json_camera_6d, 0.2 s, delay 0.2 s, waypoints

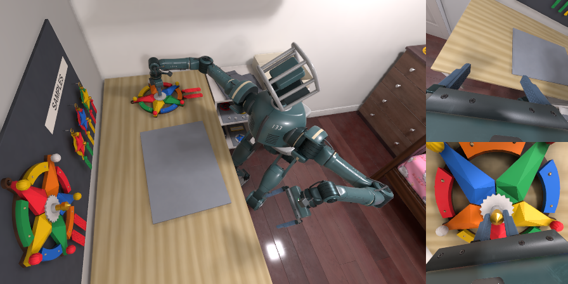R -348 -324 1481, -4 59 81, 42 75 -52, 27. L 240 266 893, -79 44 42, -23 -86 46, 110. Base. Camera 1077, 5 -59 -81
{"right": {"position": [-0.348, -0.324, 1.481], "rotation": [0.906, -0.318, 0.279, 0.420, 0.746, -0.517], "gripper": 0.027}, "left": {"position": [0.240, 0.266, 0.893], "rotation": [-0.566, -0.269, -0.780, -0.227, -0.858, 0.460], "gripper": 0.110}, "base": [0.000, 0.000, 0.000]}

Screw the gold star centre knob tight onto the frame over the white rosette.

{"right": {"position": [-0.348, -0.323, 1.482], "rotation": [0.604, -0.631, 0.488, 0.796, 0.512, -0.322], "gripper": 0.037}, "left": {"position": [0.239, 0.266, 0.893], "rotation": [-0.575, -0.263, -0.775, -0.224, -0.861, 0.458], "gripper": 0.110}, "base": [0.000, 0.000, 0.000]}
